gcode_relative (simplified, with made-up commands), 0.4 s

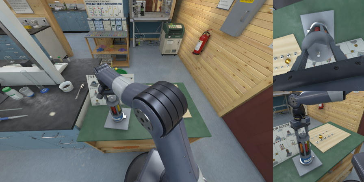R 221 526 283, 0 0 -100, -59 81 -1, 60. Base. Head 33 49. Camera 6 198 774, 56 36 -75, 54 -84 0

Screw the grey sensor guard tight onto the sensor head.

G91 G1 X-0.1 Y-0.2 Z0.1 A-0.1 B0.0 C0.5 S20.3
